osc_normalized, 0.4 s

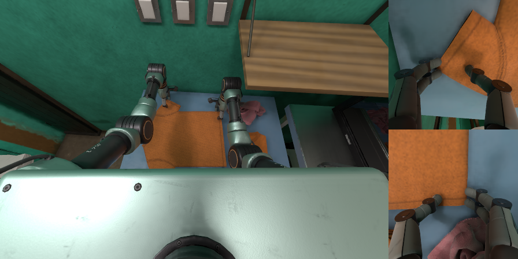R 536 -148 18, 0 7 -100, 100 -1 0, 40, tips 0 -29 145, 12 28 147, -12 28 147. L 622 167 18, 0 0 -100, -100 1 0, 41, tips 0 30 146, 12 -29 147, -12 -29 147. Base. Head 0 65. Camera 116 0 695, 42 0 -91, -1 -100 0

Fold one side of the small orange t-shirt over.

[-0.006, -0.001, -0.019, 0.000, 0.000, 0.000, 0.35, 0.000, 0.000, 0.000, 0.000, 0.000, 0.000, 0.000, 0.000, 0.000, -0.005, -0.001, -0.020, 0.000, 0.000, 0.000, 0.35, 0.000, 0.000, 0.000, 0.000, 0.000, 0.000, 0.000, 0.000, 0.000, 0.000, 0.000, 0.000, 0.000, 0.000]
